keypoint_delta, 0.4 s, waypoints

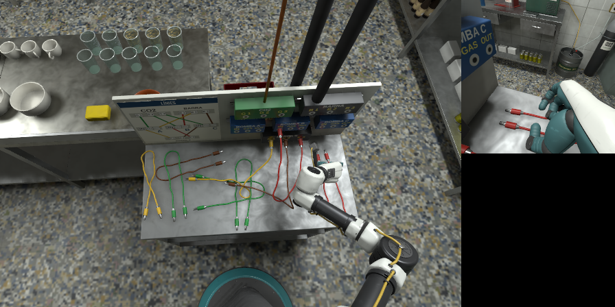R 363 1048 361, 3 87 49, 100 -4 0, 13, tips 17 27 106, 17 67 107, 6 44 75, -10 40 66, -22 39 60. Base. Camera 2003, -1 93 36, 100 1 0

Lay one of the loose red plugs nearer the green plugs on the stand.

R542545495513502498504496504t500500500i500500500m500500500r500500500l500500500 B500500500
